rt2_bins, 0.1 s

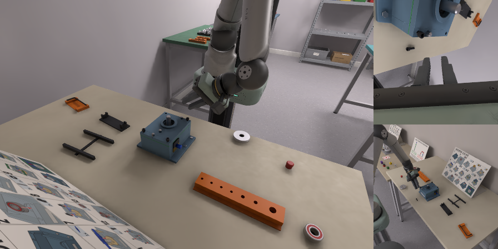R 422 39 106, -4 -78 -62, 38 -59 71, 20. Base. Camera 918 285 421, -72 -37 -59, -47 88 4

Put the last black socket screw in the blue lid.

0 126 127 127 127 151 145 206 128 128 128
